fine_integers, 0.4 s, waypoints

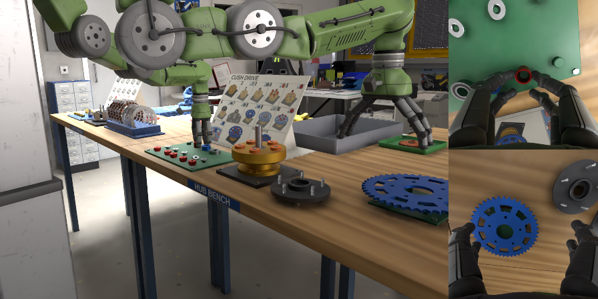R 506 -413 1002, 0 -1 -100, 0 100 -1, 126, tips 18 -85 140, 18 85 140, -18 85 140, -18 -85 140. L 625 289 876, -1 1 -100, 50 86 0, 24, tips 18 20 147, 18 -20 148, -18 -19 147, -18 19 147. Base. Camera -272 -695 1183, 70 67 -25, 69 -72 -3
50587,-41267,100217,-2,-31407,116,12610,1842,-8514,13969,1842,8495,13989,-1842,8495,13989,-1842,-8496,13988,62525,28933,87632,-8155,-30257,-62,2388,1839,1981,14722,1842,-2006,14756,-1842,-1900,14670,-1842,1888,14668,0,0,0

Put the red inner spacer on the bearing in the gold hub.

50586,-41273,100210,-3,-31408,118,12610,1842,-8477,13980,1842,8501,14026,-1842,8501,14026,-1842,-8502,14026,62514,28928,87615,-8153,-30257,-60,2327,1839,1968,14680,1842,-1964,14703,-1842,-1121,14671,-1842,1109,14669,-6,-4,-2
